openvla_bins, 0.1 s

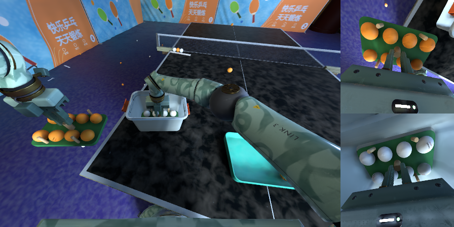R -60 6 626, 0 64 77, 100 -1 1, 19. L -359 26 385, 0 64 76, 100 -1 1, 19. Base. Head 0 50. Camera 1300, 0 -64 -77

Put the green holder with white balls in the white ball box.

128 128 128 128 128 128 1 128 128 128 128 128 128 0 128 128 128 128 128
